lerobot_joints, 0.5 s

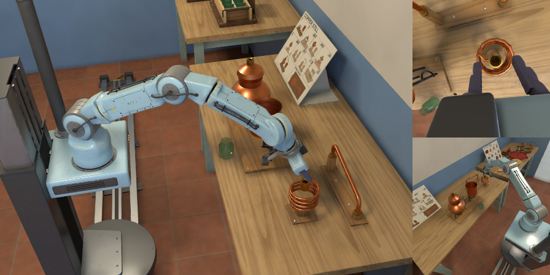R joints 25 58 -6 58 16 47 -57, 753 -310 179, 50 0 -87, -1 -100 0, 50. Torso joints 490. Base. Camera 327 -1340 1176, 9 78 -62, 99 -16 -6
{"j1.pos": 24.9, "j2.pos": 57.7, "j3.pos": -5.8, "j4.pos": 57.9, "j5.pos": 16.1, "j6.pos": 46.9, "j7.pos": -56.6, "grip.pos": 69, "t1.pos": 489.7, "forward.pos": 0.0, "left.pos": 0.0, "turn_left.pos": 0.0}

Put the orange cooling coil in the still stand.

{"j1.pos": 25.4, "j2.pos": 58.7, "j3.pos": -5.7, "j4.pos": 56.4, "j5.pos": 16.0, "j6.pos": 47.2, "j7.pos": -56.7, "grip.pos": 69, "t1.pos": 489.7, "forward.pos": 0.0, "left.pos": 0.3, "turn_left.pos": 0.0}
